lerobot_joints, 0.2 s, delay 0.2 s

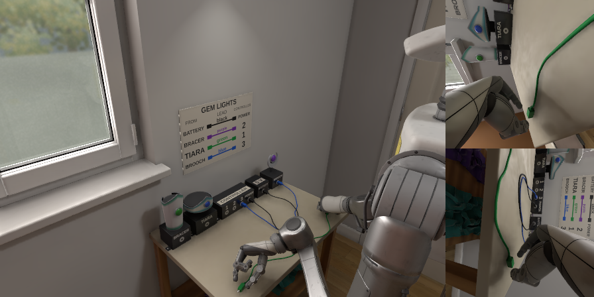R joints -18 40 -50 123 -52 -73 27, 358 -321 28, 31 -72 -62, 92 39 0, 15, tips 15 29 135, 16 73 135, 7 47 80, -11 43 71. L joints 2 13 -51 104 -51 -105 27, 428 216 32, -6 79 -61, -100 -8 0, 15, tips 15 -29 134, 16 -73 135, 6 -47 80, -11 -44 71. Torso joints 803. Base. Camera 68 752 777, 58 -71 -41, -78 -63 -1
{"right_j1.pos": -18.1, "right_j2.pos": 40.4, "right_j3.pos": -49.6, "right_j4.pos": 123.1, "right_j5.pos": -51.6, "right_j6.pos": -73.2, "right_j7.pos": 27.2, "right_grip.pos": 14, "right_thumb_x.pos": 15.0, "right_thumb_y.pos": 29.1, "right_thumb_z.pos": 134.5, "right_index_x.pos": 16.5, "right_index_y.pos": 73.0, "right_index_z.pos": 135.5, "right_middle_x.pos": 7.0, "right_middle_y.pos": 46.7, "right_middle_z.pos": 79.6, "right_ring_x.pos": -11.1, "right_ring_y.pos": 43.0, "right_ring_z.pos": 71.3, "left_j1.pos": 2.5, "left_j2.pos": 12.6, "left_j3.pos": -51.4, "left_j4.pos": 103.8, "left_j5.pos": -51.4, "left_j6.pos": -104.9, "left_j7.pos": 27.3, "left_grip.pos": 15, "left_thumb_x.pos": 15.0, "left_thumb_y.pos": -28.7, "left_thumb_z.pos": 133.9, "left_index_x.pos": 16.4, "left_index_y.pos": -73.3, "left_index_z.pos": 135.3, "left_middle_x.pos": 6.4, "left_middle_y.pos": -47.1, "left_middle_z.pos": 79.9, "left_ring_x.pos": -11.0, "left_ring_y.pos": -43.7, "left_ring_z.pos": 70.8, "t1.pos": 803.0, "forward.pos": 0.0, "left.pos": 0.0, "turn_left.pos": 0.0}

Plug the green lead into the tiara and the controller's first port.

{"right_j1.pos": -18.0, "right_j2.pos": 39.2, "right_j3.pos": -49.6, "right_j4.pos": 120.1, "right_j5.pos": -52.4, "right_j6.pos": -72.2, "right_j7.pos": 28.9, "right_grip.pos": 0, "right_thumb_x.pos": 16.7, "right_thumb_y.pos": 38.3, "right_thumb_z.pos": 134.5, "right_index_x.pos": 16.6, "right_index_y.pos": 64.4, "right_index_z.pos": 135.6, "right_middle_x.pos": 6.9, "right_middle_y.pos": 46.8, "right_middle_z.pos": 79.9, "right_ring_x.pos": -11.1, "right_ring_y.pos": 43.0, "right_ring_z.pos": 71.4, "left_j1.pos": 2.0, "left_j2.pos": 12.4, "left_j3.pos": -51.3, "left_j4.pos": 100.8, "left_j5.pos": -51.3, "left_j6.pos": -103.0, "left_j7.pos": 29.9, "left_grip.pos": 9, "left_thumb_x.pos": 16.0, "left_thumb_y.pos": -32.7, "left_thumb_z.pos": 133.9, "left_index_x.pos": 16.4, "left_index_y.pos": -68.3, "left_index_z.pos": 135.4, "left_middle_x.pos": 6.2, "left_middle_y.pos": -47.4, "left_middle_z.pos": 80.2, "left_ring_x.pos": -11.0, "left_ring_y.pos": -43.7, "left_ring_z.pos": 70.9, "t1.pos": 803.0, "forward.pos": 0.1, "left.pos": 0.0, "turn_left.pos": 0.0}
